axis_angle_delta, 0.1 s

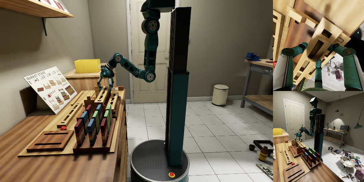R 397 81 131, 9 6 -99, -99 -8 -9, 58, tips 0 -44 157, 30 18 152, -29 17 152. Base. Camera 132 1127 472, 5 -95 -32, -100 -4 -3

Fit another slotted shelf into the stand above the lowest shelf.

position: 0.0 0.0 -0.3; rotation: 0.36 0.93 0.00 1.1; gripper: 4.3; thumb: 0.0 1.9 -0.3; index: -1.0 -0.5 -0.2; middle: 1.0 -0.5 -0.3
base: 0.0 0.0 0.0
